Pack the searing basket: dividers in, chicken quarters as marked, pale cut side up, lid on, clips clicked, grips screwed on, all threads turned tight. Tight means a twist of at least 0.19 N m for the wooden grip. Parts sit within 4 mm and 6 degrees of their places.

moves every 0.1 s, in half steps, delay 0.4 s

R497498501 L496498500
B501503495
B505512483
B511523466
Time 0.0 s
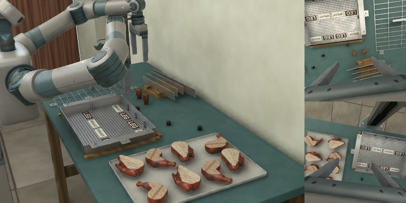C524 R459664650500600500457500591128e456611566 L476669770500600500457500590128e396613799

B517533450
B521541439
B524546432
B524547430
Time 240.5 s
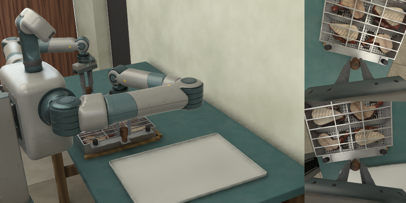C524 R459714645500600500600500502034e524647590 L404714768500600500425500434034e320643753

R500498496500642500500 L498496499502642501500
R500498496500640500500 L498496499502642501500
R499498497500640500500e499498502 L498496499500640500500
R499498497500634500500 L498496499500634500500
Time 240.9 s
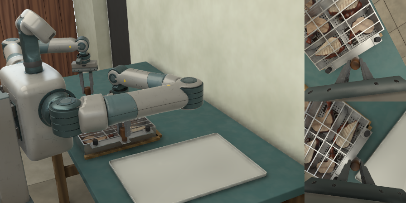C524 R459714645500600500561500421034e524647590 L404714767500600499402500521034e320644753

R499498497500596500500 L498496499500596500500
R499498497500552500500 Le503486499
Le503484499
hold
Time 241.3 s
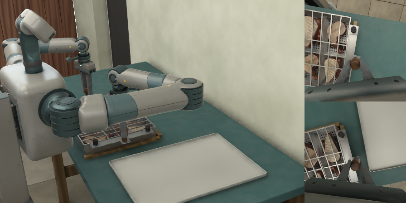C524 R459714645500600500493500400034e524647590 L404714768500600500441500581034e320644753

hold
hold
hold
hold
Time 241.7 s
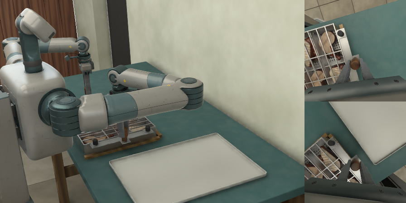C524 R459714645500600500462500408034e523647590 L404714768499600500470500595034e320643753

R500498496500454500510 L499494497500454500510
R500498496500408500508 L499494497500408500508
R500498496500370500500 L499496497500370500500
R499498497500360500500 L499498497502360501500
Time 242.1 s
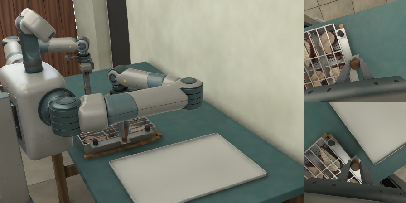C524 R459714645500600500462500408034e523647590 L404714768499600500470500595034e320642753

R501498498500358500500e499494502 L500498496502358501500
R501498498500358500500 L501496496502358501500e504500501
R499498497500360500500 L500498496500358500500
R499498497500360500500 L499496497500360500500
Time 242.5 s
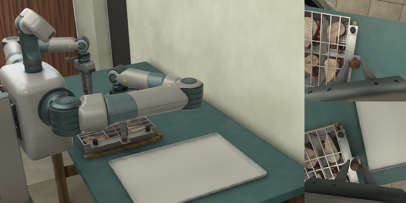C524 R459714645500600500523500403042e523647590 L404714768500600500420500560042e320642753

R499498497500360500500 L499498497500360500500
R499498497500358500500 L499498497500360500500
R499498497500358500500 L501498498500358500500e503496499
R499498497500358500500 L499498497500358500500
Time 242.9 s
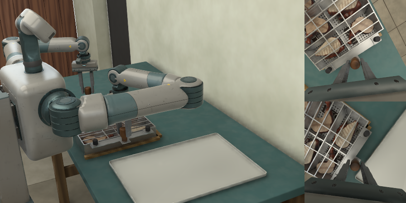C524 R459713645500600500582500442042e523646590 L404714768500600500400500491042e320642753

R499498497500358500500 L499496497502358501500
R499500497499358502500 L500496496502358501500
R500500496499358502500e501496498 L500498496502358501500
R500498496500360500500 L499498497500358500500e503496499
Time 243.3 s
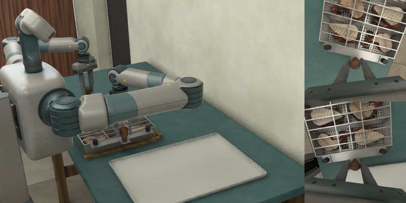C524 R459713645501600500598499522042e523646591 L404714768500600499439499421042e320643753

R499498497502360501500 L499498497500360500500
R499498497502360501500 L501496498500360500500
R499500497500358500500 L499498497502360501500
R501498496500358500500 L501496498502358501500
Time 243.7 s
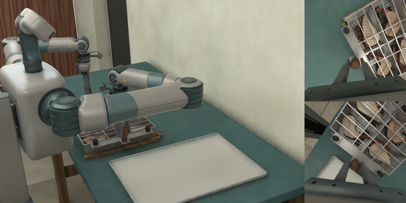C524 R459714645500600500549500587042e523647590 L404714768500600500518500402042e320643753

R501498498500358500500 L499496497502358501500
R499498497500358500500 L499496497500358500500
R499498497500358500500 L500498496500358500500
R499498497500358500500 L500498496500358500500
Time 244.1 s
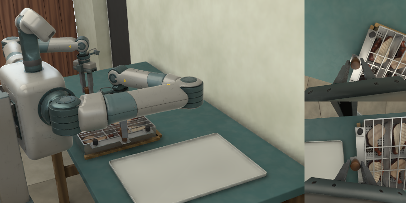C524 R459713645500600500459500591042e524646590 L404714768500600500590500456042e320642753

R499498497500360500500 L500498496500358500500
R499498497500360500500 L499498497500360500500
R500498496500360500500e499494502 L499496497502360501500
R500500496500366500500 L499498497499366502500
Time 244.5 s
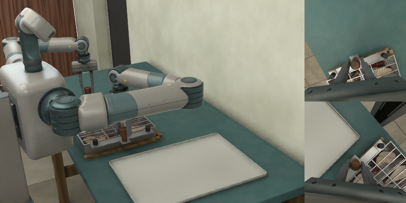C524 R459713645500600500409500541042e524646590 L404714768500600500596500527042e320643753

R499500497502404501500 L499496497499404502500
R499500497
L499498497500484500500
R500498496501496498500 L500498496
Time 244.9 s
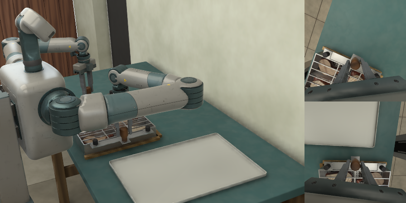C524 R459713645500600499412499452042e523646590 L404714768500600500536500593042e320643753

hold
R499498497
R501498498500526500483 L499498497500526500483
R501498498500570500500 L499498497500570500500
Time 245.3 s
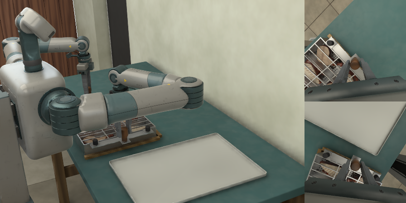C524 R459714645499600500425499434042e524646590 L404714768500600500514500599042e320643753

R499498497500610500500 L499498497500610500500
R499498497500634500500 L499498497500632500500
R499498497500640500500 L499498497500638500500
R499498497500642500500e500502500 L499498497500642500500
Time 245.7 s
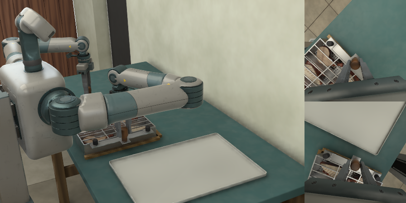C524 R459713645500600500421500439034e523646590 L404714768500600500522500598034e320643753

R499498497500642500500 L499498497501642498500
R501498498500642500500 L499498497500642500500
R501498498500642500500 L500498496500642500500
R501498498500640500500e500498500 L500496496498642499500
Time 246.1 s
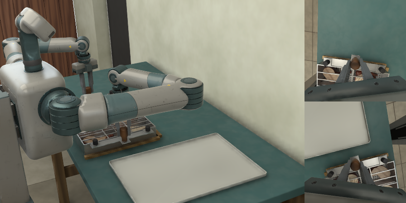C524 R459714645500600500400500510034e523647590 L404714768500600500582500557034e320643753

R501498498500642500500 L499496497498642499500e503500499
R501498498500642500500 L497496497498640499500
R501498496501642498500 L497496497498640499500
R501498496501642498500 L497496497498640499500
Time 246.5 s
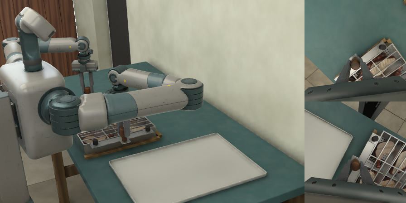C524 R459714645500600500440500580034e523647590 L404714768500600501597500477034e320643753

R501498496500642500500 L497496497498642499500
R501498496500642500500 L497496497498642499500
R501498496498642499500 L497496497498642499500
R501498496498640499500e501506503 L497496497497642501500e506494502
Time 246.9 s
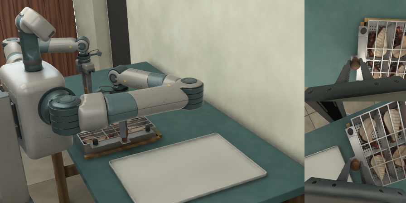C524 R459714645500600500519500598034e524647590 L404714768500600500548500412034e320643753

R501498496498640499500 L496496499497642501500
R500498496498642499500 L496496499499640502500
R500498496500642500500e500500500 L496496499499640502500
R500496496500642500500 L496496499499640502500
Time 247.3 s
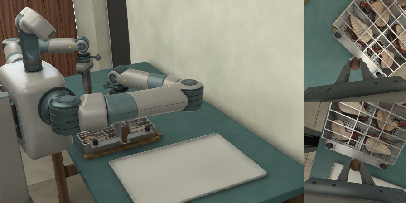C524 R459714645500600500586500552034e524648590 L404714768501600500467501405034e320644753

R500496496500642500500 L496496499499642502500
R500496496500642500500 L498496499499642502500
R500496496500642500500e500502500 L498496499502642501500
R500496496500640500500 L498496499502640501500
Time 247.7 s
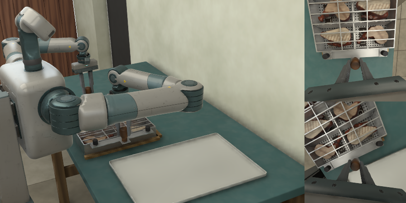C524 R459714645500600500596500472034e523649590 L404714767501600500408501460034e320643753

R499496497500640500500 L498496499502640501500
R499496497500642500500e499498504 L498496499500642500500
R499496497500618500500e501496503 L498496499500618500500e506496502
R499496497500574500500 L499496497500576500500
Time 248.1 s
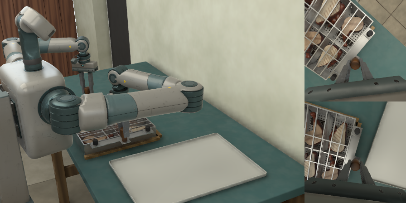C524 R459714645500600500543500410034e523650590 L404714767500600499409500541034e320643753

hold
hold
hold
hold
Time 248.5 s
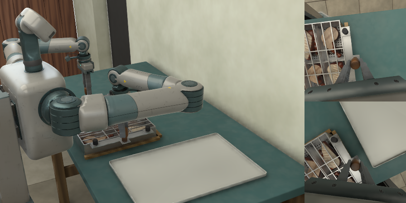C524 R459714645500600500471500404034e523649590 L404714768500600499461500592035e320644753

hold
hold
R499496497
hold
hold
R499496497500504500517 L499496497502504501517
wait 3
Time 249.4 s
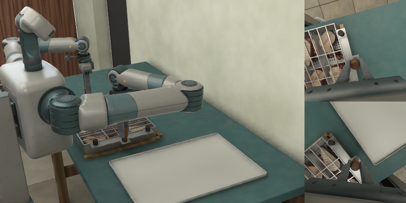C524 R459714645500600500463500407034e523649590 L404714768500600499468500595034e320643753

R500490496 L499488497
R500474496 L499474497
R499448497 L499446497
R499420497 L499418497
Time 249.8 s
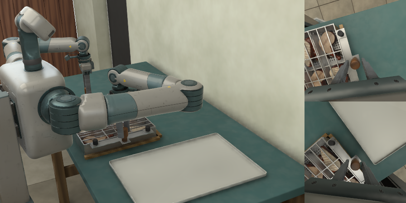C524 R459713645500600500462500407051e523649591 L404714768499600500470500595051e320643753

R499400497 L500398496
R499392497e496416499 L500390496
R499398497e494402493 L500396496e516482504
R500410496e492404488 L499408497500500500500e515478506
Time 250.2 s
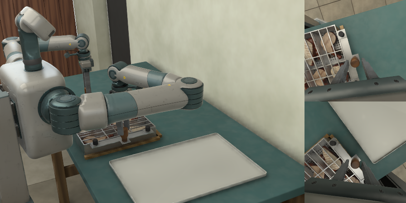C524 R459708645500600500462500408051e523647590 L404709768499600500470500595051e320642753

R500430496e490428492 L499428497
R497452497e493456495 L499450497
R499472497e496480499 L500470496
R499484497
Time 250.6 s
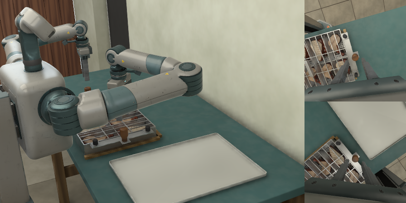C524 R459691645500600500462500408051e523633590 L404691768500600500470500595051e321640754

hold
L501496498
hold
hold
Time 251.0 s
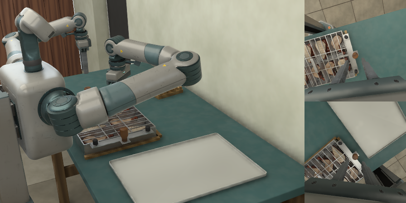C524 R459683645500600500462500408051e522623589 L404683768500600500470500595051e323637754

hold
hold
R501500498
R501502496
hold
R500500496
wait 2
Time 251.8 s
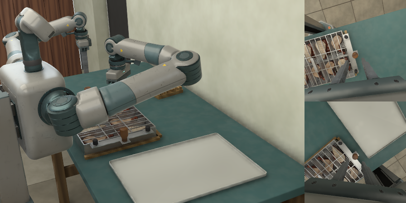C524 R459683645500600500462500408051e522622589 L404683768500600500470500595051e323637754

hold
hold
hold
hold
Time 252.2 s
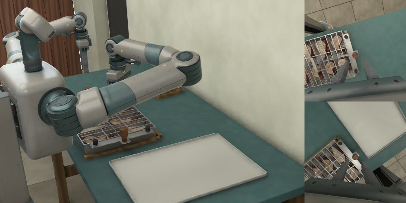C524 R459683645500600500462500408051e522622589 L404683768500600500470500595051e323637754

hold
hold
hold
hold
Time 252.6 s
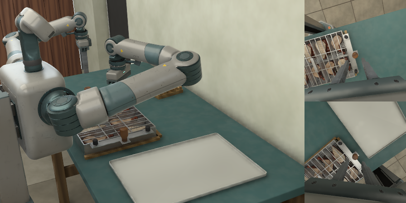C524 R459683645500600500462500408051e522622589 L404683768500600500470500595051e323637754

done
